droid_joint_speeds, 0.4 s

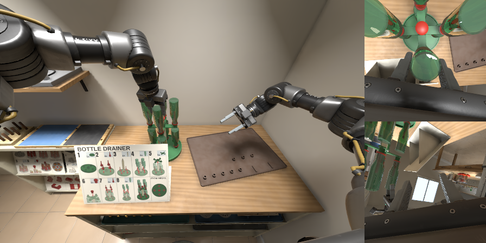R joints 91 53 -99 75 -58 64 -3, 546 -295 299, -16 88 -45, -80 -38 -46, 56. L joints 121 2 -116 78 -63 23 -34, 621 28 371, 24 -10 -97, -40 -92 0, 49. Torso joints 856. Base. Head -9 40. Camera 135 -13 711, 75 -12 -65, -15 -99 0

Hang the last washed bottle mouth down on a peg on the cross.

[0.00, 0.00, 0.00, 0.00, 0.00, 0.00, 0.00, 0.49, 0.00, 0.01, 0.00, 0.01, 0.00, 0.00, 0.00, 0.31, 0.000, 0.000, 0.000, 0.000, 0.00, 0.00]
